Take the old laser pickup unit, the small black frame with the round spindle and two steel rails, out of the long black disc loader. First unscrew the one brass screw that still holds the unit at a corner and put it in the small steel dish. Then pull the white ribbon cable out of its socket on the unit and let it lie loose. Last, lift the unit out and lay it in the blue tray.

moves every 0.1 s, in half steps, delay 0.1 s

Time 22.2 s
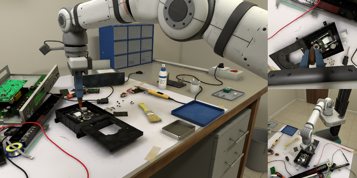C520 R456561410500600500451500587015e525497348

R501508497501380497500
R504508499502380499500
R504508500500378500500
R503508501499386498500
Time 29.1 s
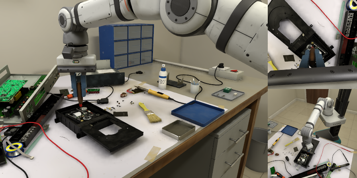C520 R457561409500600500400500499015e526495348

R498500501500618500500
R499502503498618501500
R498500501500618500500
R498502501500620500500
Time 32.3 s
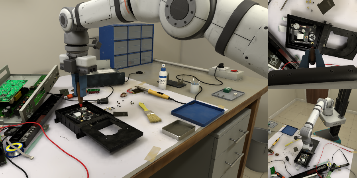C520 R457561411500600500593500464015e526496349

R496514500499378498500
R497514499499378498500
R497514499499378498500
R499514498499378498500
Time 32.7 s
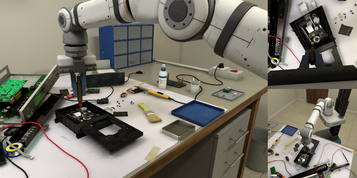C520 R457561410500600501587500549015e525497348

R499514498499378498500
R499514498499378498500
R501514497499378498500
R501514497499378498500
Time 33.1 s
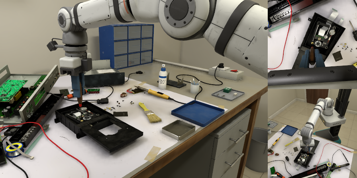C520 R456561410500600501517499599015e525497348

R502514499499378498500
R500514500499378496500
R504514499501378497500
R504514499501378497500
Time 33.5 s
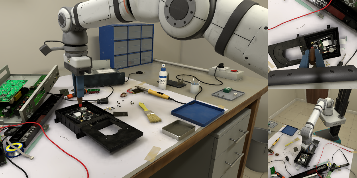C520 R456561410500600500434500575015e526496348

R504514499501378497500
R503514503499376496500
R503514503499386498500
R501514504499428498500
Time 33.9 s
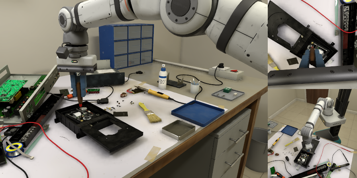C520 R457561409499600500400499496015e526495348

R500514500501472497500
R500514500501492497500
hold
hold
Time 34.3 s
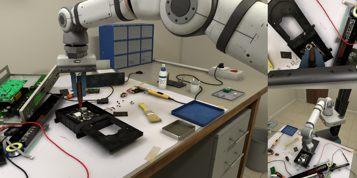C520 R457561409500600500403500475015e526495348

R501506502
R503500501500506500500
R500500500500548500500
R497502499500592500500
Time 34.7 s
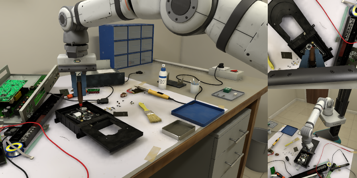C520 R457560409500600500402500482015e526494348

R497500499500612500500
R497500499500618500500
R496500501500620500500
R496502501500618500500
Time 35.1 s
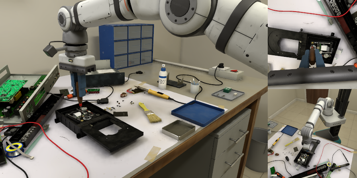C520 R457560409500600500421500561015e526495348

R498500501500618500500
R498502501500620500500
R501502502501620502500
R501500502501618502500
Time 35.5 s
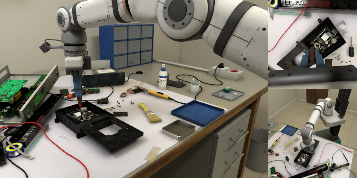C520 R456560410501600501498499600015e525497348

R501502504498618501500
R500502504498618501500
R503502501501620502500
R503500501501620502500
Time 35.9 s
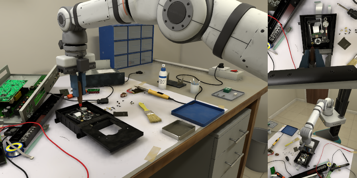C520 R456560411500600500576500565015e525498349

R500502500500618500500
R501502502500618500500
R502502499501620502500
R502500499501620502500
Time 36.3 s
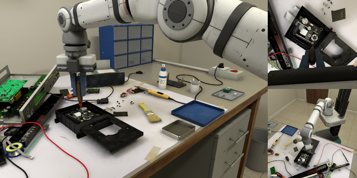C520 R457560411501600500598499482015e525497349

R504502500499618503500
R502500499501618502500
R502498499501620502500
R499502498500620500500
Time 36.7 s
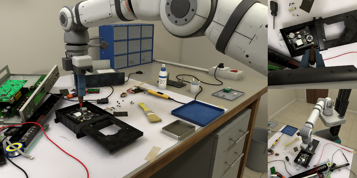C520 R457560410500600500548500412015e526495348

R499500498500618500500
R499504498500610500500
R501508497501570502500
R500516500500518500500
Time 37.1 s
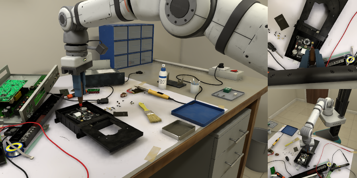C520 R457560410500600500469500405015e526496348

R501514502500454500500
R500514504499406498500
R498514505499384498500
R497514503499380498500
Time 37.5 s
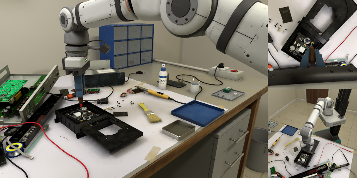C520 R457561410500600500509500400015e526495348

R499514503500378500500
R499514503500378500500
R498514501500378500500
R496514501499378498500
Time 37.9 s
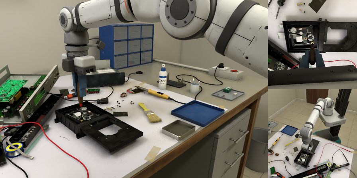C520 R457561411500600500583500444015e526496349

R496514501499378498500
R496514500499378498500
R497514499500378500500
R499514498500378500500
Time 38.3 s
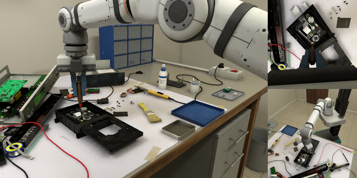C520 R457560411500600500596500529015e525498349

R497514497499378498500
R499514498499378498500
R499514496499378498500
R499514496499378498500
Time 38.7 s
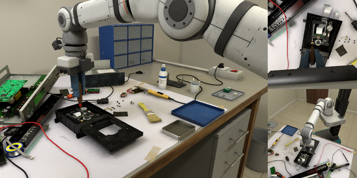C520 R456560410500600501538500592015e525497348

R501514497499378498500
R501514497499378498500
R501514497499378498500
R502514499499378498500
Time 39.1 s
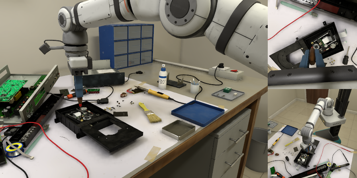C520 R456560410499600501452499588015e526496348

R504514499499376498500
R503512501499376498500
R502512499501378497500
R502514499501388497500
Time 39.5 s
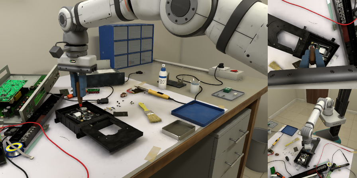C520 R457560409500600500402500518015e526495348

R501514502499428498500
R501514502499470498500
hold
hold
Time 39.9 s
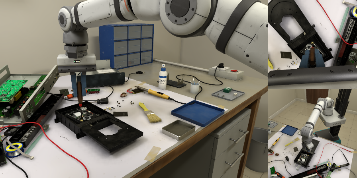C520 R457560409500600500403500475015e526495348

R500506500
R500500500499506498500
R499498498500548500500
R497502499500592500500
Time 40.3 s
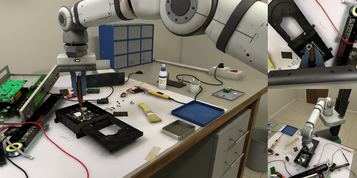C520 R457560409500600500402500482015e526495348

R497498499500614500500
R497502499500618500500
R496500501500618500500
R496502501500618500500
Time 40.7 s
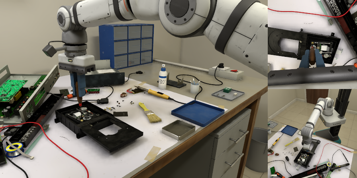C520 R457560409500600501421500561015e526495348

R498500501501618502500
R500500500501620502500
R500502504498620501500
R500500504498618501500
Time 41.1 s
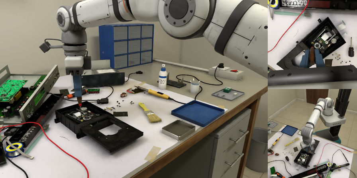C520 R456560410500600501498499600015e525496348

R501502502501618502500
R503500501501620502500
R501502502500620500500
R501500502500618500500
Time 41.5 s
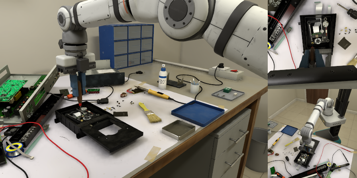C520 R456560410500600500576500565015e525497348

R501500502500618500500
R503502501501620502500
R503502501501620502500
R504502500501618502500
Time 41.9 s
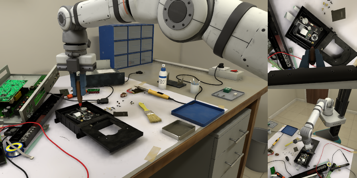C520 R457560410500600500598500482015e525497349

R503502501500618500500
R503502501500618500500
R502502499500618500500
R504500499501620502500
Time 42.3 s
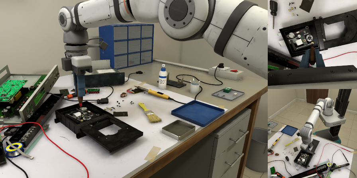C520 R457560410500600500548500412015e526497349

R503502497501620502500
R499500498500610500500
R499510498500570500500
R500514500500518500500
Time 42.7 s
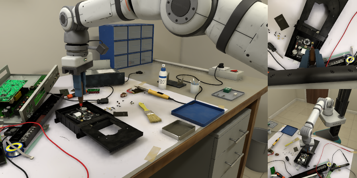C520 R457560410500600500469500405015e526495348

R500514500502454499500
R499514503501406497500
R500514504499384498500
R499514503499380498500
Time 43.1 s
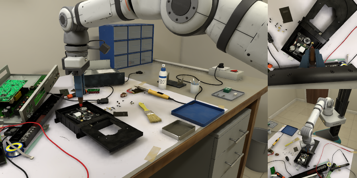C520 R457560410500600501509501400015e526495348

R497514503499378498500
R497512503499378498500
R496514501499378498500
R496514501500378500500
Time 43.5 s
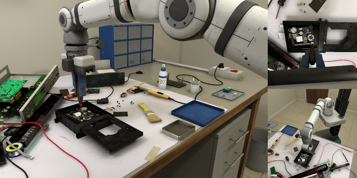C520 R457560411500600500583500444015e526497349

R496512500500378500500
R496512500499378498500
R495512498499378498500
R495512498499378498500
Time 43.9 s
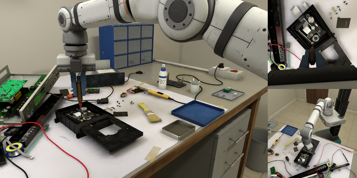C520 R457560411500600501596499529015e525497349

R499512498498378501500
R499512496498378501500
R498512494499378498500
R499512496499376498500
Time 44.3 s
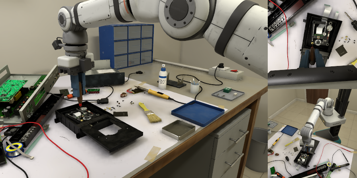C520 R456560410500600501538499592015e525497348

R501512497497376499500
R501512497497378499500
R501512497499378498500
R501512497499378498500
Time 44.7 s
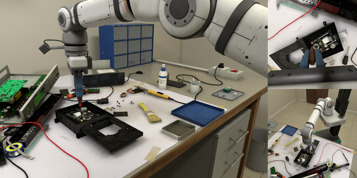C520 R456560410500600501452499588015e526496348

R503512497499378498500
R504512499499378498500
R504512499499378498500
R504512500499386498500
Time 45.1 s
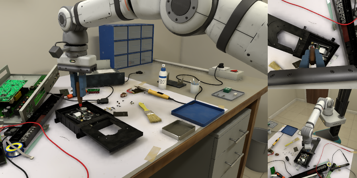C520 R457560409499600501402499518015e526495348

R503512501499428498500
R500512500499472498500
R500512500
hold
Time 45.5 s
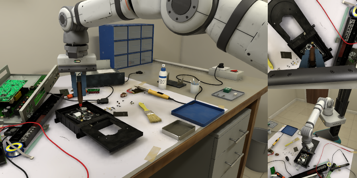C520 R457560409500600501403500476015e526494348

hold
R500506500
R500500500499506498500
R497498499499546498500
R497502499500592500500
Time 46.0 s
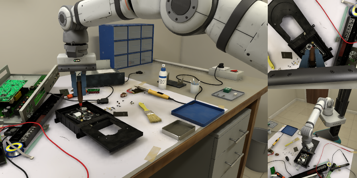C520 R457560409500600500402500482015e526494348

R497500499500614500500
R497500499500618500500
R496502501500618500500
R500500500501618502500
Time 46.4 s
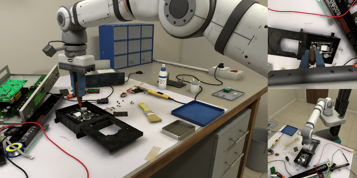C520 R456560409501600500421500561015e526496348

R500502500501618502500
R499500503498620501500
R497502503498620501500
R497502503500618500500
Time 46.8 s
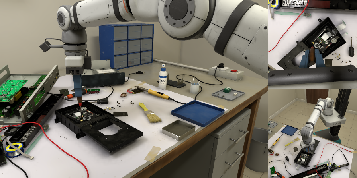C520 R456560410500600500498500600015e525496348

R501502502501618502500
R501502502501618502500
R501502502501618502500
R501502504500620500500
